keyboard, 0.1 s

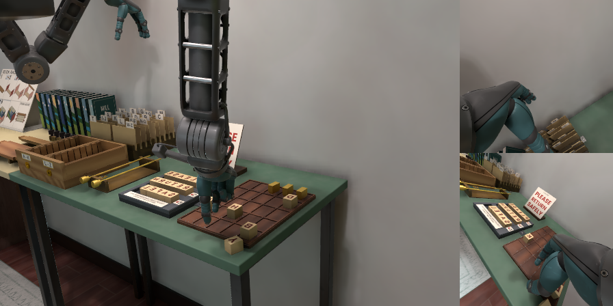R -59 371 759, -10 99 3, 28 0 96, 20, tips 15 22 124, 15 72 125, 6 44 74, -10 40 66. L -320 24 1380, 0 100 0, -63 0 -78, 96, tips 15 12 123, 21 -106 124, 4 -106 125, -13 -107 122. Camera 1235, -2 31 95, 100 6 0

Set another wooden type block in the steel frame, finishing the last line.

R> d9 s11 i1 e8 j1 x1
